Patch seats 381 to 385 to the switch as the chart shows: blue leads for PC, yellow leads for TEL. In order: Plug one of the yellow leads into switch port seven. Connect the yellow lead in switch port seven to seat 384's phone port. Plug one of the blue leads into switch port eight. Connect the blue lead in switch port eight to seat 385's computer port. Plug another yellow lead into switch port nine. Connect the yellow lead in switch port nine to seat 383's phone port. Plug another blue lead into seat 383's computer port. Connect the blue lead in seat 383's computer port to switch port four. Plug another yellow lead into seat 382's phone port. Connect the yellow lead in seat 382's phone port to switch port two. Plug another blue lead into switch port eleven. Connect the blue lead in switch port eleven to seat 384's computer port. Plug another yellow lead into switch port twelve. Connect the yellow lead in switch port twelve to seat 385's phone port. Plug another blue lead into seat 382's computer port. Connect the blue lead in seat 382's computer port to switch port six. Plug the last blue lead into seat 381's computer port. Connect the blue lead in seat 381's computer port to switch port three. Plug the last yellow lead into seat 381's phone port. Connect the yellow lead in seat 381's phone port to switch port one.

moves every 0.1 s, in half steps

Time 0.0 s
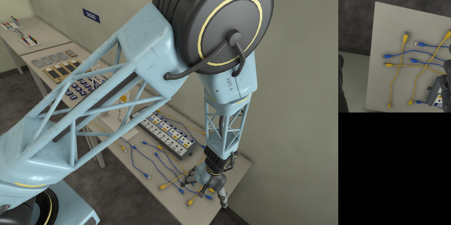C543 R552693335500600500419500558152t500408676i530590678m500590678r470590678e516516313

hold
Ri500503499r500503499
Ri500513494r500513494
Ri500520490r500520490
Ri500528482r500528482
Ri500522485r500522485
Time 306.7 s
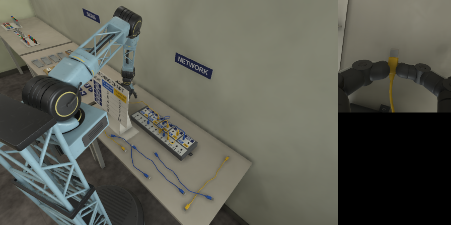C543 R430748542485599501554507584007t500481658i530595676m500512660r470600674e456578488

R524502535494552490500
R522502538497552489500e452504518
R523506536497554489500r500498501e451510520
R522512534496554491500e446516522
R518528529496550491500e445530523
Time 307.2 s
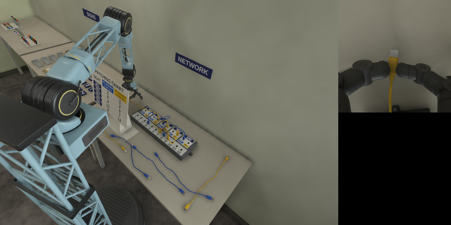C543 R437750551495600501588504548007t500482658i530595676m500512660r470597676e443580493

R511548520493546492500
R507552511495534493500
R505540503498516496500
R504522498t500508495m500488493r500498500
Rt500509495m500486492r500498501
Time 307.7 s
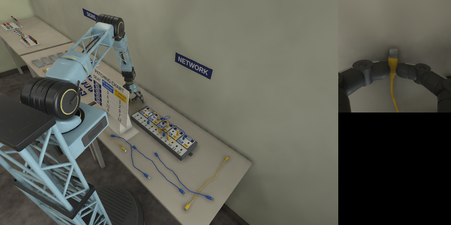C543 R439758555501600499597499525007t500482658i530596675m500512660r470598675e433588498

Rr500497501
hold
hold
Rt500505497i500499501m500492496r500498501
Rt500501500i500500501m500499500r500501500
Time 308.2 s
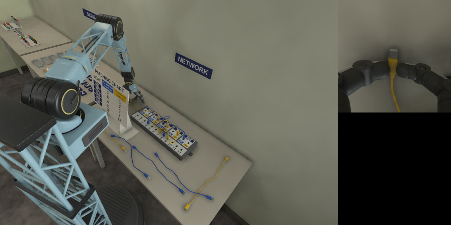C543 R439758554503600500597498525007t500482658i530596675m500512660r470597675e432588498

Rt500499500i500499500m500501500r500500501
Ri500499500r500499500
Rt500498500i500499500m500502500r500498501
R502512497t500498500i500498501m500502500r500498501
Rt500495500i500500501m500506500r500499500
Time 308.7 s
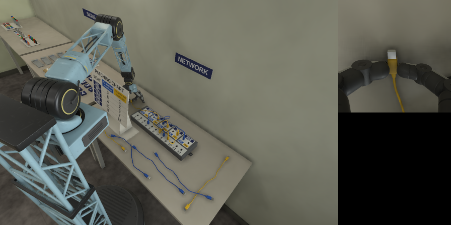C543 R439758554503600500597497525010t500480658i530598674m500513660r470600674e431588498

Rt500492500i500510495m500510500r500510494
Ri500516491m500510500r500515491
R500510496t500496500i500515491r500516490
Rt500499500i500518487m500503500r500518487
R499502497i500516487r500517486
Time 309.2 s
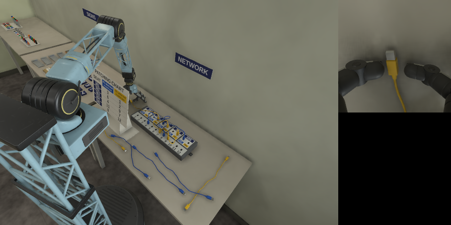C543 R439760554501600499597500525028t500473658i530618663m500524660r470617663e434590498

Ri500512489r500510491
Ri500503497r500502498
Ri500498502
hold
hold
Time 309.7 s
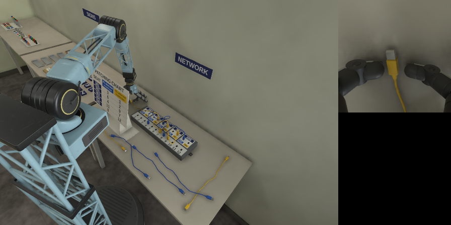C543 R439760554499600498597501525028t500473658i530626656m500524660r470624658e435590497

hold
hold
hold
R500474500
R500452500500496500500
R499452497498476496500
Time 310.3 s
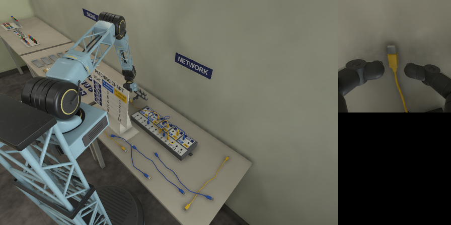C543 R439754554499600498596501528028t500473658i530625657m500524660r470624658e435586497

R496470495495456493500
R493484496493446492500
R496486495491444492500
R499488495491446492500
R498490499491446492500
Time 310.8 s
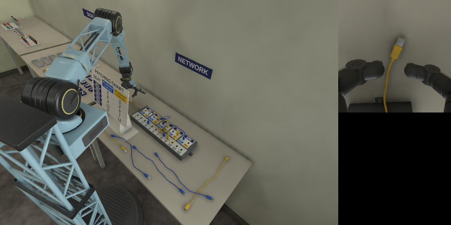C543 R438749553509599494572498570028t500473658i530625657m500524660r470624658e431582497

R496492500491444492500
R497490501492444490500e485498503
R499488502492446490500
R502488501489446491500
R502490504488446493500
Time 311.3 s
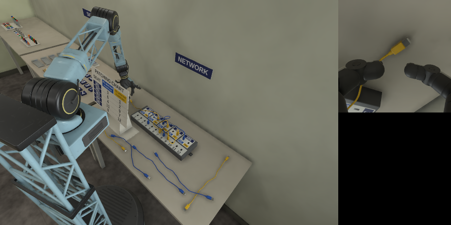C543 R438747553520598492528502596028t500473658i530625657m500524660r470624658e427581497

R502492504488446493500
R502492504488446493500
R501490503487446495500
R502492501488446497500
R504494500487446499500
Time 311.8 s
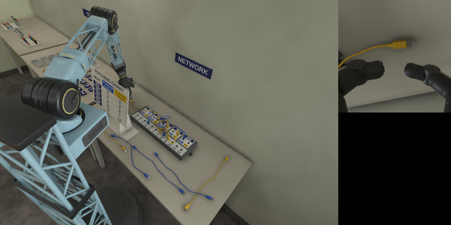C543 R439745554527596493478513597028t500473658i530625657m500524660r470624658e426580497

R504494500487446499500
R504496500486446501500e526498495
R501496498486446504500
R504498498485448505500
R501498498486448508500
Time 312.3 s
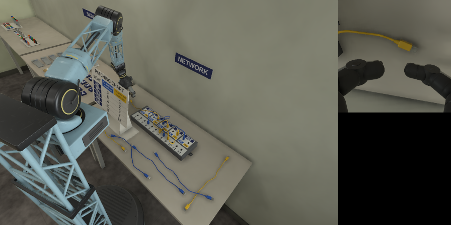C543 R439744554528596494435523572028t500473658i530625657m500524660r470624658e432580496

R502500497488446509500
R501498494488446512500
R501498494488448512500
R499496497490448513500
R499498497492446514500
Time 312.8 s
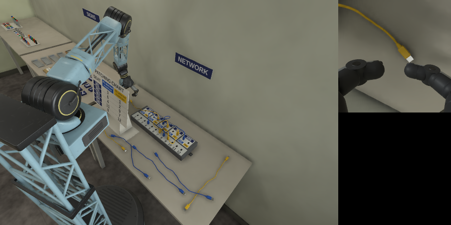C543 R439743553520598496407520529028t500473658i530625657m500524660r470624658e444580493

R504498498494446515500
R502500497495446516500e569514478
R502508497499448518500
R502518492501452522500
R502530492504462521500
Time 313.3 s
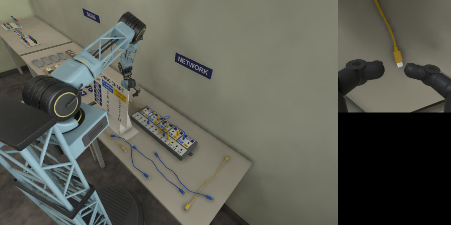C543 R439745552505600500402505483028t500473658i530625657m500524660r470624658e461584487

R500536493504474516500
R498526496504486509500
R500510500502496504500
hold
hold
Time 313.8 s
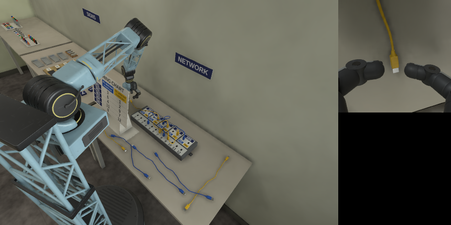C543 R439750551499600502403500474028t500473658i530625657m500524660r470624658e469590484

R501516503498492499500
R500532507498484499500
R498546508498480499500
R497548505498480499500
R495538501500486500500
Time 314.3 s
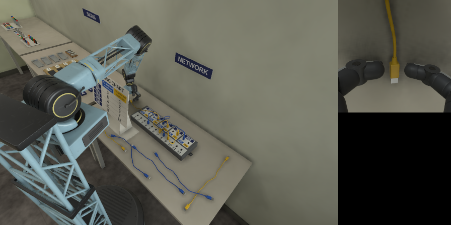C543 R438759553499600500408500460028t500473658i530625657m500524660r470624658e468599486

R497524501
hold
R500504500500500500500
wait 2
R500502500t500501501m500499501r500501499
R500500500t500504500m500496500
hold
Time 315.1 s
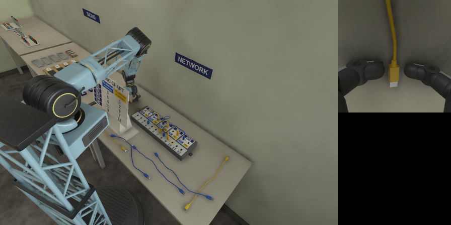C543 R438761553499600501409500459025t500475658i530625657m500523660r470623659e468601486

Rt500504500m500495500
Rt500503500m500496500
Rt500503500m500496500
R501500498t500503500m500495500
Rt500503500
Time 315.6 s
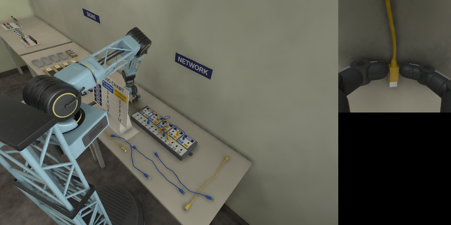C543 R438761553499600501409500459014t500479658i530625657m500516660r470623659e468601486

Rt500504500m500495500
Rt500499500i500499501m500500499
R500502500502500501500i500498501r500501499
R500502500510500506500i500498502m500500499e524500486
R502500501521500515500r500500499
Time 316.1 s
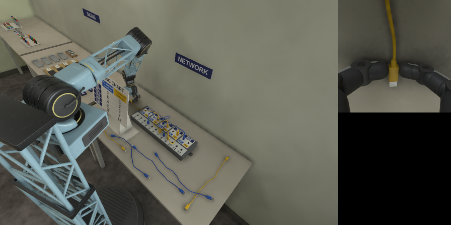C543 R438761553498600504409499459013t500480657i530623659m500516659r470622660e469601485

R503500499534500522500i500498502r500501499
R501502498540500526500i500499501r500501499
R499502497535500523500t500500501m500499500e527486481
R496506495524500519500e488478505
R498506496519500516500
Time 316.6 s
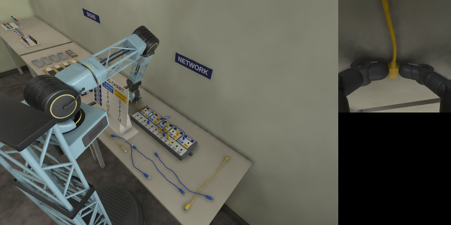C543 R438760553480593531409494458013t500480657i530623658m500516660r470619662e476595480

R496506500520500514500
R499506502518500513500
R502506501512500507500
hold
R502506501
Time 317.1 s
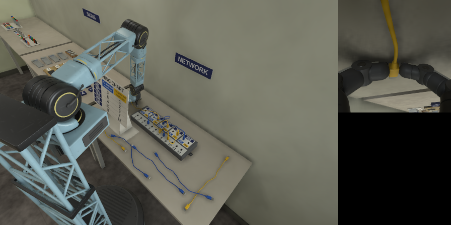C543 R438760553472587542410492458012t500481656i530624658m500516660r470619662e464591487

hold
R502502501t500499501m500496498
R502482501t500504499i500497503m500488494r500501499
R502456501499500497500t500510496i500494505m500480488r500498501
R504432493488498484500t500512494i500491507m500480488r500495504
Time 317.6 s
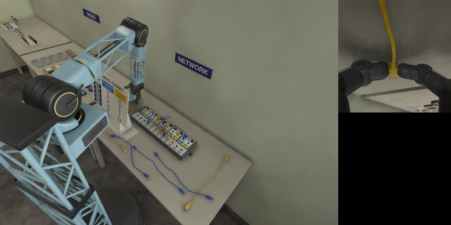C543 R438756553473587541410492458009t500481657i530621661m500513659r470617664e464587486

R506424482477496468500i500492506r500494504
R509426480474496457500t500513493i500492506m500479487r500496503
R516434477472496453500t500514493i500492505m500478486r500497502
R522446474470494452500t500516492i500492505m500477486
R534456469468492451500i500492505
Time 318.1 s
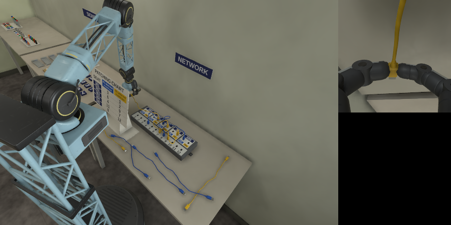C543 R442739548504598521413514453008t500482657i530608670m500513659r470607671e448565487

R531464467466492455500i500492505r500501499
R525466466464492458500
R521468459460492461500
R523468456458492461500
R518468453456492465500
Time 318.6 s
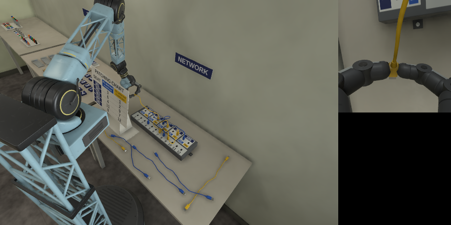C543 R451729537539592492425526439008t500482657i530600674m500513659r470603673e436563490

R518466453454494468500
R522468455450498471500
R525472454449502472500
R529484454447506476500
R534494453448508479500
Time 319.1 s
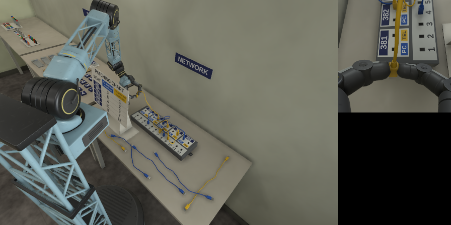C543 R457721524559569457431514429008t500482657i530600675m500513659r470603673e429574495

R539506449449510480500
R539516444455512483500
R533526447471508490500
R528530456
R516520472
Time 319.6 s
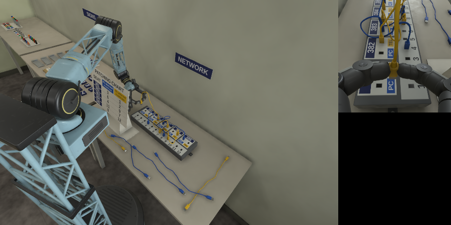C543 R466725511561546435427500431008t500482657i530600675m500513659r470603673e430592499

R506508490
hold
hold
hold
Rm500476485r500504497
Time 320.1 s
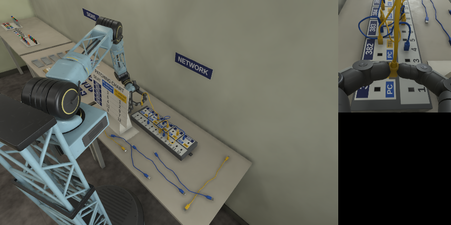C543 R467726510561546435427500431008t500482657i530600675m500513659r470603673e430593499

Ri500495502r500506496
Ri500491504r500502499
Ri500491504
Ri500491503r500500499
Ri500493502r500498501
Ri500494502r500496502
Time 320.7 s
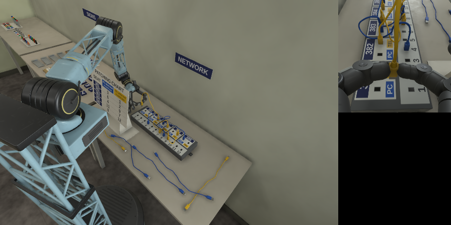C543 R467726510561546435427500431008t500482657i530588679m500513659r470603673e430593499

Ri500494501r500491504
hold
hold
Ri500500499r500502498
Ri500494501r500497501
Ri500493501r500491503
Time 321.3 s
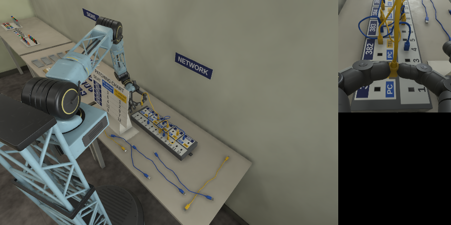C543 R467726510561546435427500431008t500482657i530581680m500513659r470595676e430593499

Ri500492501r500489504
Ri500494500r500491503
Ri500494500r500493502
Ri500494500r500494501
Ri500494500r500495501
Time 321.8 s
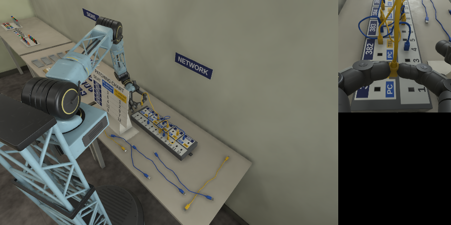C543 R467726510561546435427500431008t500483658i530570681m500514660r470581681e430593499

hold
hold
hold
hold
R500502496
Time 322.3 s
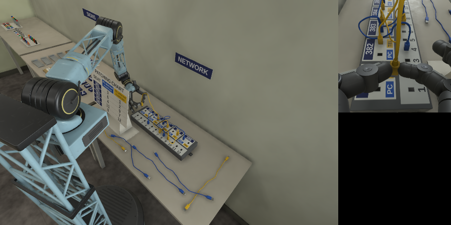C543 R467726510561546435427500431001t500486656i530566681m500510659r470579681e430593499

R501506491
R502508489
R500510488
R499510486i500495499r500496500
R499510486
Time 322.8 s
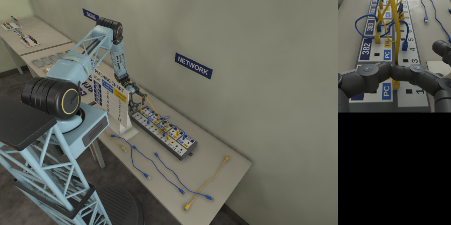C543 R467728507561546435427500431000t500485657i530565681m500503653r470578681e430593499

R499510486i500495499r500496500
R499512486i500495499r500495500
R501510487i500495499r500495500
R501506491i500495499r500495500
R500502496i500495499r500495500
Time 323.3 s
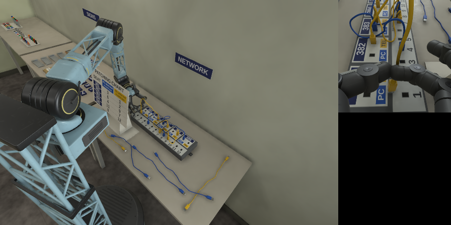C543 R467731504561546435427500431000t500485657i530556679m500503653r470570681e430594499

Ri500496499r500495499
Rr500495499
R500500500r500495499
Rr500495499
Rr500494499
R498500503r500494499
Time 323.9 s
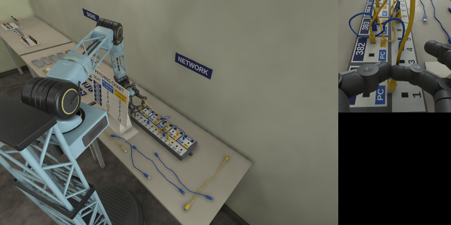C543 R466731503561546435427500431000t500485657i530553678m500503653r470560680e430594499

R493500508504500505500r500495499
R487502514508500510500r500495499
R483500520514500513500r500496499
R481502521514500513500
R482500519512500512500
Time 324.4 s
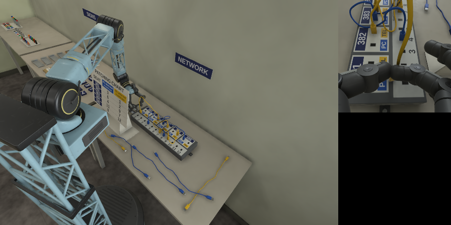C543 R463731508557555440427500431000t500485657i530553678m500503653r470553678e432590498

R488500512507500508500
R497500505504500505500
hold
hold
hold
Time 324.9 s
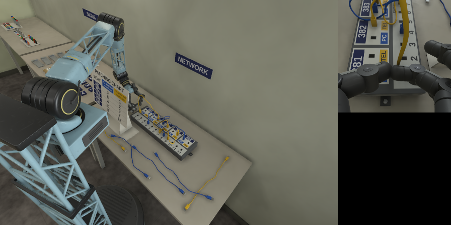C543 R461732509555560442427500431000t500485657i530553678m500503653r470553678e433587497

hold
Rt500500506i500498500m500493501r500514499
Rm500506506r500509500
Rt500500506m500507506r500516499
Rt500497507m500509506r500516498
Rt500494507m500506505r500516497
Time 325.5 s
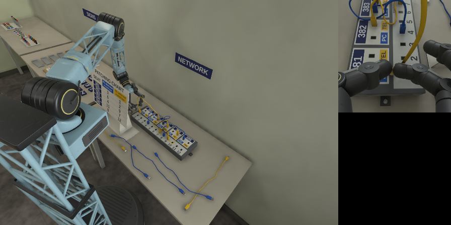C543 R462732509555560442427500431002t500484664i530551678m500509660r470569678e433587497

Rt500493507m500504504r500516496
Rt500492507m500503504r500516495
Rt500491507m500503504r500516495
Rt500492505m500503504r500513496
Rm500503504r500509497
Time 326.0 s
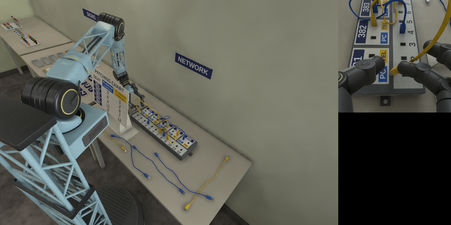C543 R461732509555560442427500431020t500472675i530551678m500515667r470593671e433587497

Rm500503503r500507498
Rm500504504r500506498
Rm500504504r500506498
Rm500504503r500505498
Rm500504503r500505499
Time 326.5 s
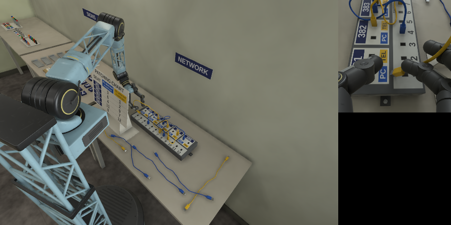C543 R462732509555560442427500431028t500469675i530551678m500521672r470602668e433587497

R498498503m500504503r500504499
R493496508502500501500m500504503r500504499
R489492515502500504500m500504503r500505498
R486488520504500505500m500504503r500505498
R485486521506502506500r500505497
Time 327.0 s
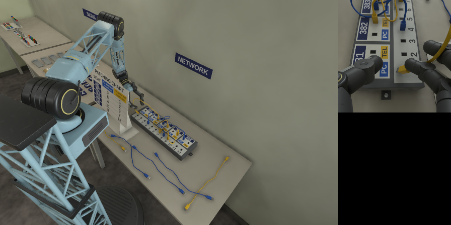C543 R459730512554562443428499431034t500469675i530551678m500527677r470610666e433586497

R484486523508502507500m500502501r500505497e513482494
R485484521508500507500r500505497
R487484522509500508500
R487482522509500508500r500503498
R487484522508500510500r500503498
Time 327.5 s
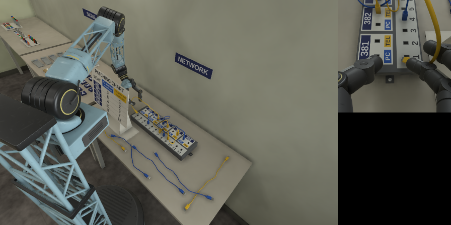C543 R455726518550569447427500431036t500469675i530551678m500528678r470616662e435580495

R488486521507500508500r500503498
R493488517508500507500
R495492509r500502499
R498496503r500502499
Rr500502499
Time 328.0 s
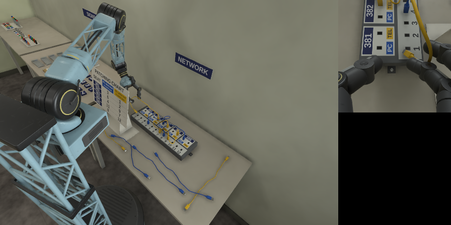C543 R453724522546574451427500431036t500469675i530551678m500528678r470620660e437576494

Rr500503498
Rr500501500
Ri500488500r500503497
Ri500486499r500504497
Ri500484498
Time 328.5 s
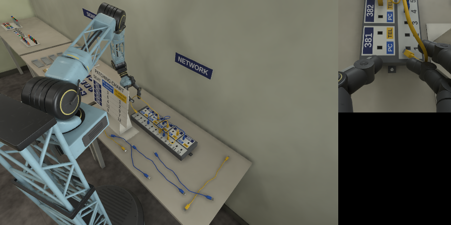C543 R453724522546574451427500431036t500469675i530540678m500528678r470625656e437576494

Ri500485497
Ri500485497
Ri500485496
Ri500485495
Ri500486495
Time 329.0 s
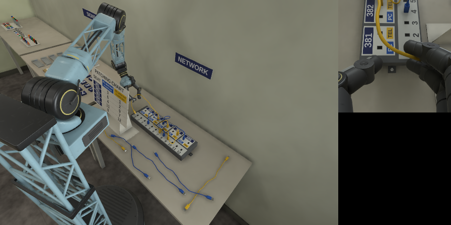C543 R453724522546574451427500431036t500469675i530519672m500528678r470626655e437576494

Ri500486494
Ri500486494
Ri500487493
Ri500488494
Ri500489494
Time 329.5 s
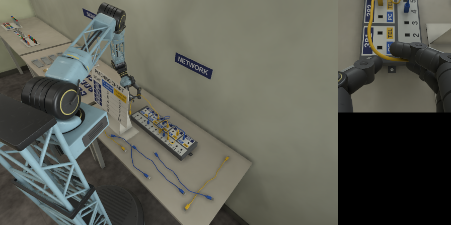C543 R453724522546574451427500431036t500469676i530500664m500528678r470626655e437576494

Ri500490495
R502498501502500501500i500490496
R504496500504500505500i500492496
R506492501508500507500
R510488503510500511500
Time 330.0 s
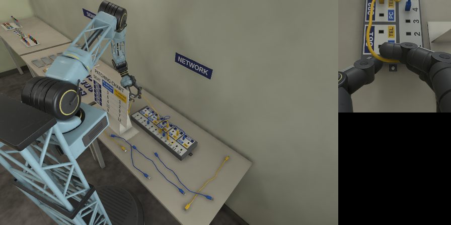C543 R454723522544577454427500431036t500469676i530489658m500528678r470626655e439574493

R509484505512502512500
R510484506512502512500
R513484505512502512500
R513486505512502512500
R510484506510502511500
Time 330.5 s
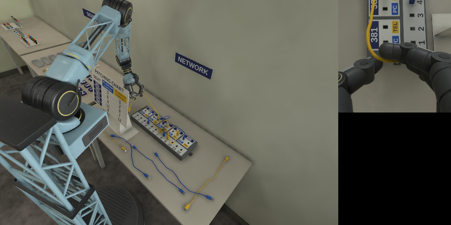C543 R457719524535586462426500432036t500469676i530488658m500528678r470626655e447565487

R510486506510502511500
R512484507511502509500
R511486504511502509500
R510484506510502511500
R509484508510504511500
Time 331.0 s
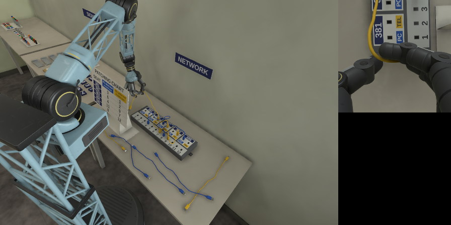C543 R459715526527591470425500434036t500469676i530488658m500528678r470626655e454558482

R510486506509504508500
R507490504508502507500
R505492503506502506500
hold
hold
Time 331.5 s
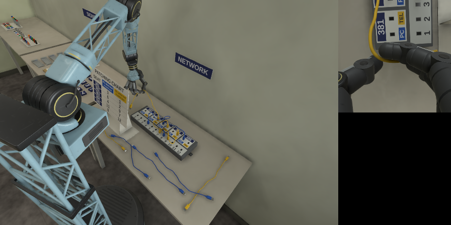C543 R461714527522594474424500435036t500469676i530488658m500528678r470626655e458555478

hold
hold
R501500505500512500500
R501500510500526500500
R503502518500542500500
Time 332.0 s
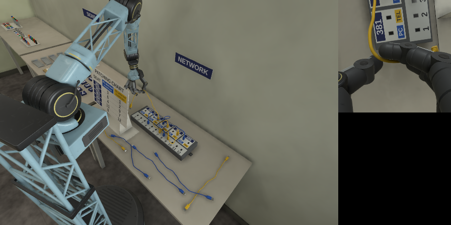C543 R461714528519594471416500446036t500469676i530488658m500528678r470626655e459556478

R504502521500552500500
R503504523500556500500
R503506523499556502500
R503508523499556502500
R503510523500556500500
